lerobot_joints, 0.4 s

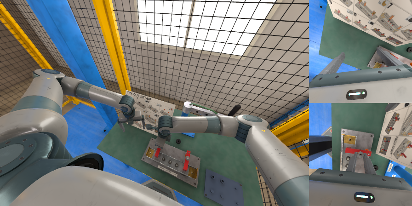R joints 68 5 -103 110 63 -82 20, 387 97 983, 0 5 -100, 100 0 0, 25. L joints 77 62 -111 131 63 -71 107, 406 308 1013, 0 0 -100, 52 -85 0, 128. Torso joints 940. Base. Camera 129 33 1668, 63 26 -73, 39 -92 0
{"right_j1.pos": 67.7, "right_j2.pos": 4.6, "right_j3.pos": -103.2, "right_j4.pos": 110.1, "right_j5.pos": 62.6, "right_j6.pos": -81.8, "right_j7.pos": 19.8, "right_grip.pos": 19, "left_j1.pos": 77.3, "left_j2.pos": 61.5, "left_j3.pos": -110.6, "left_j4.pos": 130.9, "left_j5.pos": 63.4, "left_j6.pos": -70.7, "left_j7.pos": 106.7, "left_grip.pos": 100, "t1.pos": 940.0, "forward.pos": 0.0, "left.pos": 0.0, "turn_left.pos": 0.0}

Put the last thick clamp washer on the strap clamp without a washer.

{"right_j1.pos": 66.4, "right_j2.pos": 4.8, "right_j3.pos": -104.2, "right_j4.pos": 108.7, "right_j5.pos": 61.0, "right_j6.pos": -80.6, "right_j7.pos": 19.0, "right_grip.pos": 0, "left_j1.pos": 77.4, "left_j2.pos": 61.5, "left_j3.pos": -110.6, "left_j4.pos": 130.9, "left_j5.pos": 63.4, "left_j6.pos": -70.8, "left_j7.pos": 106.7, "left_grip.pos": 100, "t1.pos": 939.9, "forward.pos": 0.0, "left.pos": 0.0, "turn_left.pos": 0.0}
